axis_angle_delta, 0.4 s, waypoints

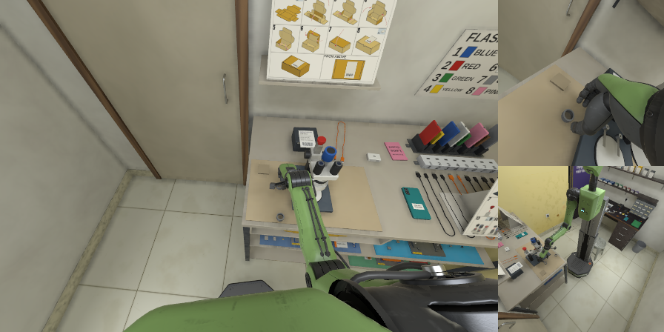R 547 -198 79, 4 0 -100, 99 -11 4, 42, tips 15 19 124, 24 75 126, 6 76 126, -10 40 66. Base. Camera 123 -8 822, 57 -6 -82, -11 -99 0

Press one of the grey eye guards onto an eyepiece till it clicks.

position: 1.3 0.3 -2.6; rotation: 0.10 0.99 0.06 2.2; gripper: 4.2; thumb: 0.0 -0.1 0.0; index: 0.0 0.0 0.0; middle: 0.0 0.0 0.0; ring: 0.0 0.0 0.0
base: 0.0 0.0 0.0
